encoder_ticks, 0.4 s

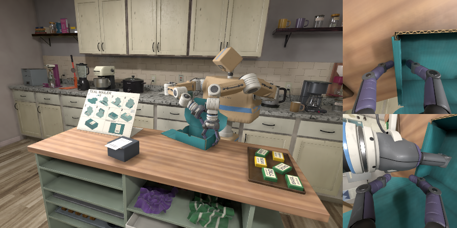R joints 88 16 -85 84 -38 23 -110, 415 94 130, -11 86 -50, 6 -49 -87, 40, tips 0 -29 146, 0 28 147. L joints 110 -5 -123 62 -69 34 -114, 464 105 27, -5 0 -100, 0 -100 0, 26, tips 0 22 146, 0 -21 147. Torso joints 445. Base. Camera 1370 550 468, -74 -61 -27, -64 77 3
3050,2233,1080,3005,1612,2306,799,40,0,-29,146,0,28,147,3302,1996,651,2748,1265,2437,756,26,0,22,146,0,-21,147,445,0,0,2048

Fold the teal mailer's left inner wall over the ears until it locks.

3094,2292,1080,3051,1557,2301,837,40,0,-28,146,0,29,146,3301,1997,651,2748,1265,2437,757,16,0,17,146,0,-16,147,445,0,0,2048
